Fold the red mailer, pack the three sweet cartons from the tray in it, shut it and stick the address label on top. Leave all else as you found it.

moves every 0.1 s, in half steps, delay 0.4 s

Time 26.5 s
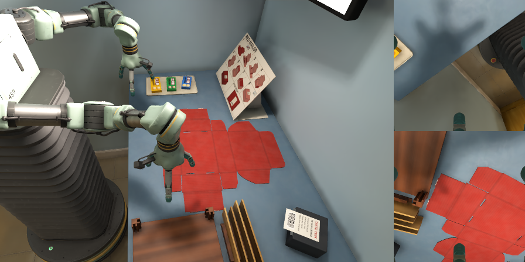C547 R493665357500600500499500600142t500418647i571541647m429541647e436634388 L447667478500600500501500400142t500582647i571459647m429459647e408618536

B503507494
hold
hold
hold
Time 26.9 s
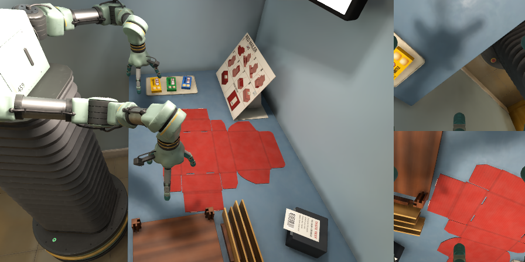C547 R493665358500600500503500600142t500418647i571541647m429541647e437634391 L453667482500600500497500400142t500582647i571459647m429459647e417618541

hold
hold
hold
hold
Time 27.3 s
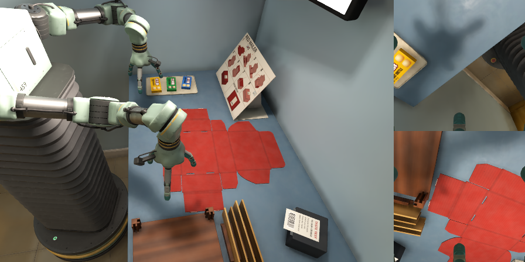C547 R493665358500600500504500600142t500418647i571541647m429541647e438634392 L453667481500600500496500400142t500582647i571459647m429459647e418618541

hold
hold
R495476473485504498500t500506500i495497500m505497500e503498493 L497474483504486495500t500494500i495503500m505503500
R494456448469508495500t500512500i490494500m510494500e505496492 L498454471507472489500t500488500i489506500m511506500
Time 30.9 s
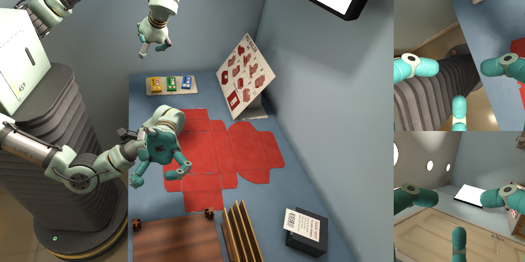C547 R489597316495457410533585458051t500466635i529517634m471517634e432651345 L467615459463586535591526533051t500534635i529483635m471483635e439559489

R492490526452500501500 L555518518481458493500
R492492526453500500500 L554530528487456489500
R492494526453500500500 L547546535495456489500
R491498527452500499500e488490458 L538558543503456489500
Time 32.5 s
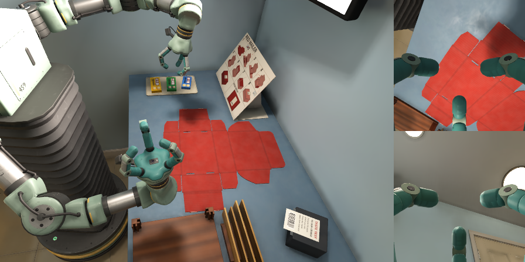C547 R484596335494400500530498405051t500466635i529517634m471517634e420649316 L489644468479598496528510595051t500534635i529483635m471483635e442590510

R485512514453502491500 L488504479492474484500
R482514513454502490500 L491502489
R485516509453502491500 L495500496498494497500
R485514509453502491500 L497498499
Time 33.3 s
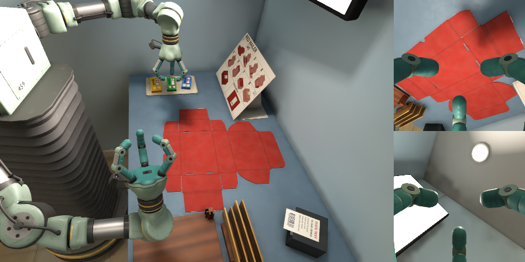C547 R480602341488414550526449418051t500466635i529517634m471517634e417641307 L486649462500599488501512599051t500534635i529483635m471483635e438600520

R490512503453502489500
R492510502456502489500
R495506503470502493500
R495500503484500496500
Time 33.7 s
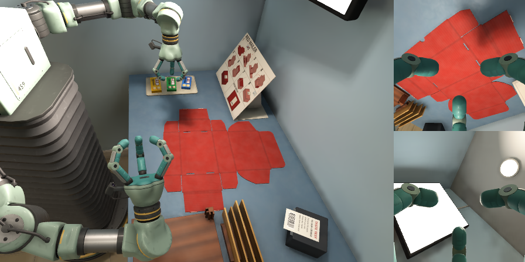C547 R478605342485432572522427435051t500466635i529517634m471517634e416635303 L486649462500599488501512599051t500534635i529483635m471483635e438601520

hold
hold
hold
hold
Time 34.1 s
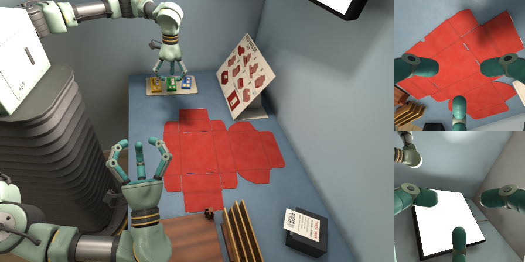C547 R477608342483451586517413454051t500466635i529517634m471517634e417628300 L486649462500599488501512599051t500534635i529483635m471483635e438601520

hold
hold
R491492505 L494496501
R490492506
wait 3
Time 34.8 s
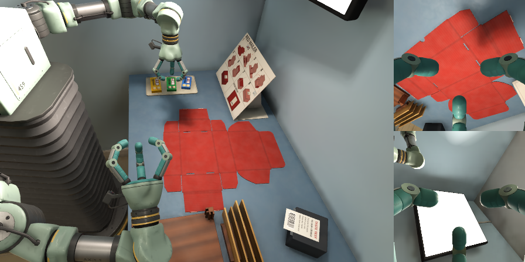C547 R477608342482452586517413455051t500466635i529517634m471517634e417628300 L486649462500599488501512599051t500534635i529483635m471483635e438601520

R498496504497500499500
R498500504485500498500
R498504501471502494500
R500508500460502492500 L497498502
R502510499454502490500
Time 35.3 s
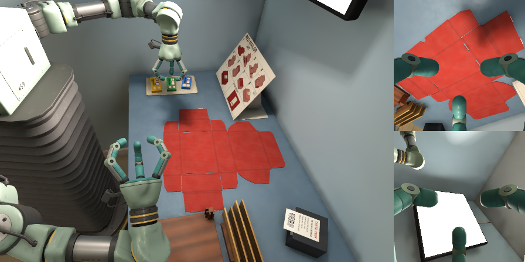C547 R477607343482452586517413455051t500466635i529517634m471517634e417628299 L486649462500599488501512599051t500534635i529483635m471483635e438600520

R503508501453502491500
R505508501451502492500
R507506503452502494500
R509508504452502494500
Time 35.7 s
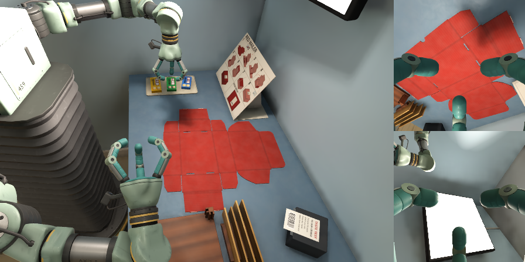C547 R477609343482464592515407466051t500466635i529517634m471517634e417624298 L486649462500599488501512599051t500534635i529483635m471483635e438600520

R511506507453502496500
R513508511453504496500
R514508512451504497500
R516510514452502499500
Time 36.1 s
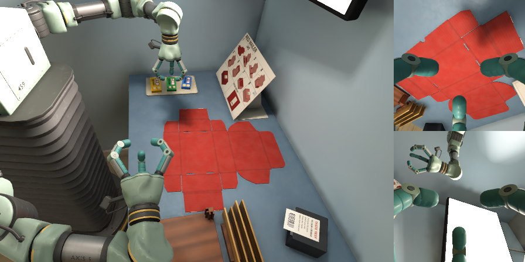C547 R479612343482495598511401497051t500466635i529517634m471517634e420613298 L486649462500599488501512599051t500534635i529483635m471483635e438600520

R516510518452502499500
R518512522452502499500
R517514525452502499500
R518518526452502499500
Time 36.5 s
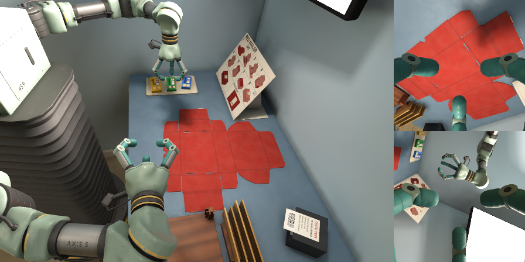C547 R482615343484519597509403521051t500466635i529517634m471517634e421607299 L486649462500599488501512599051t500534635i529483635m471483635e438600520

R518520529452502499500
R517522532452502499500
R517526536451502497500
R518530541453502496500
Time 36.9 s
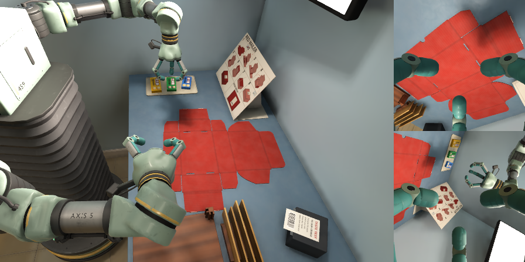C547 R486618346485546588509412547051t500466635i529517634m471517634e424599302 L486649462500599488501512599051t500534635i529483635m471483635e438600520

R517532543454502493500
R516536546454502493500
R515540552453500491500
R512548558453500489500
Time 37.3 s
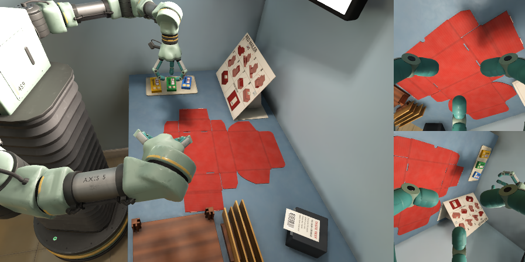C547 R490623350485568572510429570051t500466635i529517634m471517634e428594306 L486649462500599488501512599051t500534635i529483635m471483635e438600520

R509554565454498486500
R503562571456498485500
R497572579457496484500
R492576582459496483500
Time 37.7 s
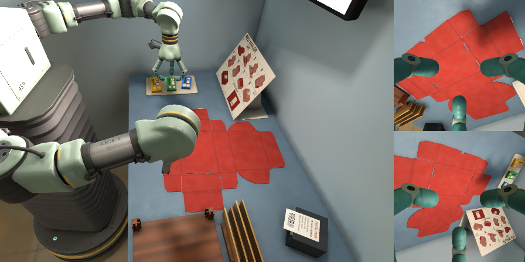C547 R494631358489588547508454588051t500466635i529517634m471517634e433590314 L486649462500599488501512599051t500534635i529483635m471483635e438600520

R491556562471496487500
R492528533
hold
hold
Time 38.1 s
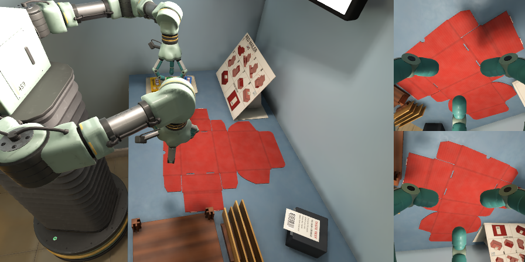C547 R495643370496598522504478598051t500466635i529517634m471517634e437591321 L486649462500599488501512599051t500534635i529483635m471483635e438600520

hold
hold
hold
R500498496
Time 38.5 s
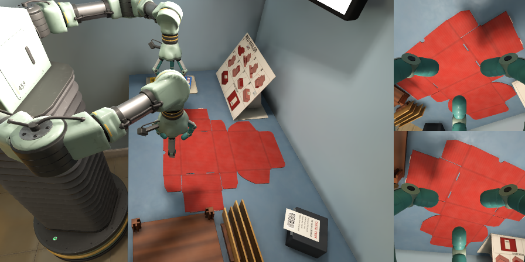C547 R495648376500599512502488599051t500466635i529517634m471517634e439592324 L486649462500599488501512599051t500534635i529483635m471483635e438600520

hold
hold
hold
hold
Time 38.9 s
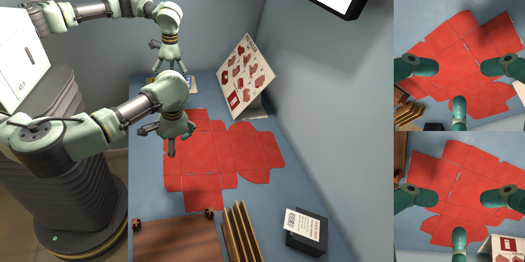C547 R495648375500599512502488599051t500466635i529517634m471517634e439592324 L486649462500599488501512599051t500534635i529483635m471483635e438600520

R497498499
Re502496508 Le505500492
R497502499e502500508 L497502499e505504492
R497510499e502512508 L497510499e505514492
R496526500e502530508 L497526499e505528492
R497540499e502546508 L497540499e505544492
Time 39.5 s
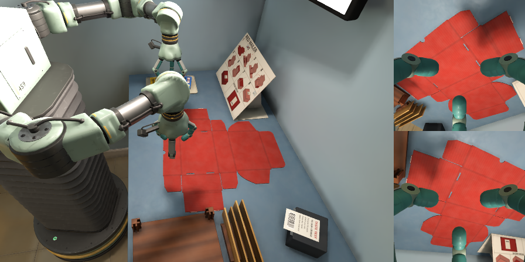C547 R495649375500599512502488599051t500466635i529517634m471517634e439592324 L486649462500599488501512599051t500534635i529483635m471483635e438600520

R497554499e502556508 L497554499e503556493
R497564499e504566507 L497564499e503564493
R497564499e503566505 L497564499e503564493
R496558500e503562505 L497558499e503560493
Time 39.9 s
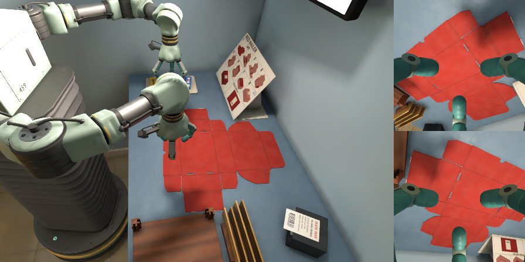C547 R495652375500599512502488599051t500466635i529517634m471517634e439595324 L486652462500599488501512599051t500534635i529483635m471483635e438604520

R497552499e504556507 L497550499e503556493
R497544499e501548506 L497542499e506550494
R497544499e501550506 L497544499e506550494
R497544499e502552508 L497546499e503550493
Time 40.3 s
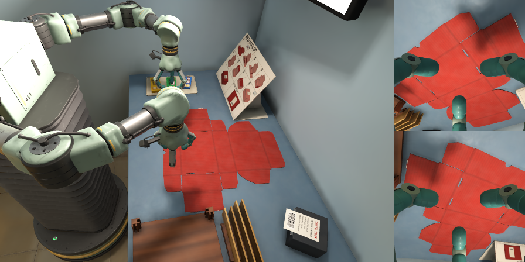C547 R495661375500599512502488599051t500466635i529517634m471517634e439603324 L486662462500599488501512599051t500534635i529483635m471483635e438612520

R496552500e504560507 L497552499e503554493
R497546499e501552506 L497544499e503548493
R497546499e501552506 L497546499e503550493
R497548499e501552506 L497548499e506554494
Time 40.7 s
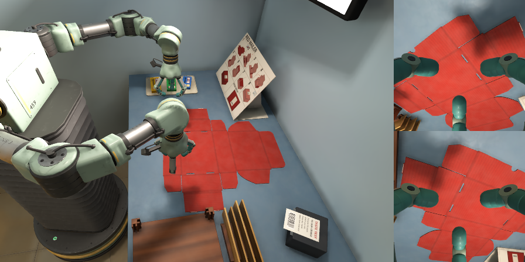C547 R495671375500599512502488599051t500466635i529517634m471517634e439614324 L486671462500599488501512599051t500534635i529483635m471483635e438624520

R497552499e501556506 L496552500e503556493
R497552499e504558507 L498552501e503556493
R497546499e504554507 L498546501e503550493
R497536499e501546506 L497536499e503542493
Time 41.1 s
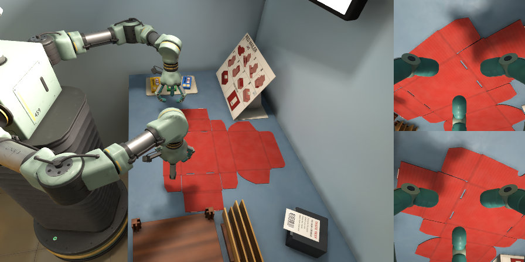C547 R495679375500599512502488599051t500466635i529517634m471517634e439621324 L486679462500599488501512599051t500534635i529483635m471483635e438630520

R497522499e502534508 L497522499e505532492
Re502518508
hold
hold
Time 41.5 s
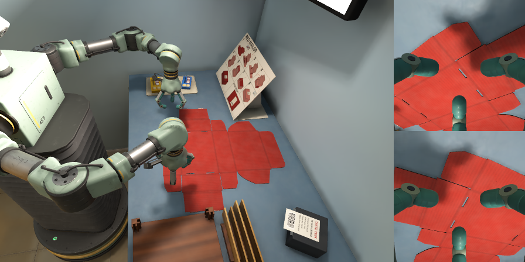C547 R495689375500599512502488599051t500466635i529517634m471517634e439632324 L486689462500599488501512599051t500534635i529483635m471483635e438641520

hold
hold
hold
R500540500 L498540501
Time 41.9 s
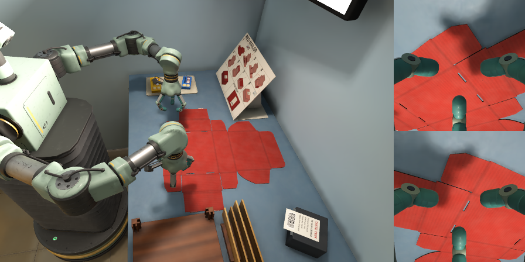C547 R495691375500599512502488599051t500466635i529517634m471517634e438634324 L486691462500599488501512599051t500534635i529483635m471483635e438643520

R502580499 L497580502
R502612499 L498612504501502502500
R504614500 L499612503
R500602500 L499600503
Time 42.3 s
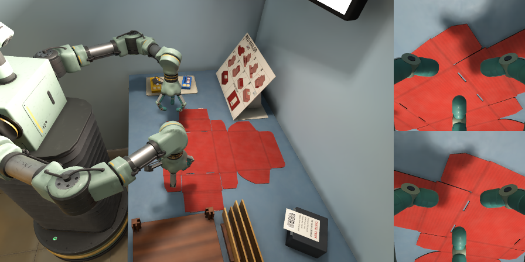C547 R495691375500599512502488599051t500466635i529517634m471517634e439634324 L486691462500599488501512599051t500534635i529483635m471483635e438643520

R498584501 L496584500
R497552499 L496552500
L497524499
R497506499t500500499
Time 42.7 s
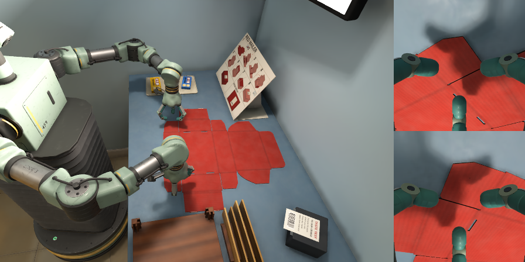C547 R496711375500599512502488599051t500466635i529517634m471517634e440646325 L486711463499599488502512599051t500534635i529483635m471483635e437655520

L499504498
hold
R497502502t500498502 Lt500501502
R498502508 L499504491i500499500
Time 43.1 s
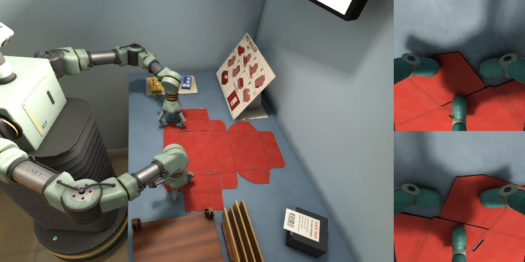C547 R496717375500599512502488599051t500467634i529517634m471517634e440650325 L486717463500599488502512599051t500533634i529483635m471483635e437658520

R496502516t500498503i500501501 L500504484
R496502524t500498503 L500504477t500502502
R496502524 L500502477498500501500
R496498516504498500500 L499496482496500500500t500502503
R496490509507498500500 L498488489493500500500
